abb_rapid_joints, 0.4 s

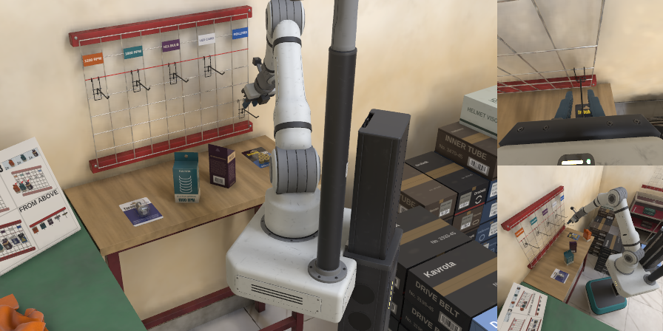R joints 64 37 100 -105 -19 -95, 425 -582 193, 54 -38 -75, -59 -81 -1, 28. Torso joints 579. Camera -337 1201 1018, 35 -80 -48, -92 -39 -1
MoveAbsJ [63.8,37.3,99.6,-104.9,-19.2,-95.4], vmax, fine, tool0;
g_MoveTo 28.0;
Set_torso [578.9];

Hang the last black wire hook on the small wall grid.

MoveAbsJ [63.9,37.7,99.5,-104.0,-19.2,-96.5], vmax, fine, tool0;
